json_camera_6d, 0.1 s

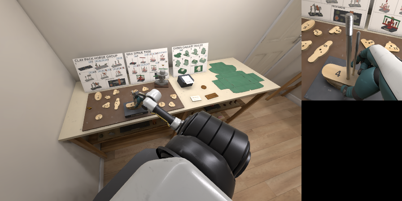R -121 21 772, -53 65 55, -25 -74 62, 30, tips 15 15 125, 15 78 126, 6 44 74, -10 41 64, -22 40 58. Base. Head -45 50. Camera 694, 0 -64 -77
{"arm": {"position": [-0.121, 0.021, 0.772], "rotation": [-0.811, -0.188, -0.553, -0.253, -0.740, 0.623], "gripper": 0.030, "thumb": [0.015, 0.015, 0.125], "index": [0.015, 0.078, 0.126], "middle": [0.006, 0.044, 0.074], "ring": [-0.010, 0.041, 0.064], "little": [-0.022, 0.040, 0.058]}, "base": [0.000, 0.000, 0.000], "head": [-0.787, 0.871]}

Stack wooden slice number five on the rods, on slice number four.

{"arm": {"position": [-0.122, 0.021, 0.773], "rotation": [-0.811, -0.189, -0.553, -0.253, -0.740, 0.623], "gripper": 0.031, "thumb": [0.015, 0.016, 0.125], "index": [0.015, 0.077, 0.126], "middle": [0.006, 0.044, 0.074], "ring": [-0.010, 0.041, 0.066], "little": [-0.021, 0.039, 0.059]}, "base": [0.000, 0.000, 0.000], "head": [-0.786, 0.872]}
